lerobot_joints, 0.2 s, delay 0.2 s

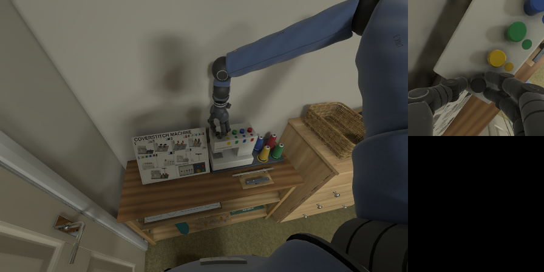R joints 114 37 -129 110 -61 10 -49, 725 -232 276, 0 0 -100, -87 -49 0, 26, tips 0 -25 177, 15 23 178, -15 23 178. Torso joints 819. Base. Camera 137 -24 876, 68 -15 -71, -22 -98 0
{"j1.pos": 114.2, "j2.pos": 36.6, "j3.pos": -129.3, "j4.pos": 110.4, "j5.pos": -60.8, "j6.pos": 9.6, "j7.pos": -49.4, "grip.pos": 17, "thumb_x.pos": 0.0, "thumb_y.pos": -25.4, "thumb_z.pos": 177.1, "index_x.pos": 15.2, "index_y.pos": 23.3, "index_z.pos": 178.0, "middle_x.pos": -15.2, "middle_y.pos": 23.4, "middle_z.pos": 178.2, "t1.pos": 818.7, "forward.pos": 0.0, "left.pos": 0.0, "turn_left.pos": 0.0}

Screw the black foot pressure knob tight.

{"j1.pos": 113.8, "j2.pos": 36.9, "j3.pos": -128.5, "j4.pos": 110.5, "j5.pos": -61.5, "j6.pos": 9.5, "j7.pos": -46.7, "grip.pos": 10, "thumb_x.pos": 0.0, "thumb_y.pos": -18.8, "thumb_z.pos": 177.0, "index_x.pos": 15.2, "index_y.pos": 18.8, "index_z.pos": 178.0, "middle_x.pos": -15.2, "middle_y.pos": 18.9, "middle_z.pos": 178.2, "t1.pos": 817.9, "forward.pos": 0.0, "left.pos": 0.0, "turn_left.pos": 0.0}
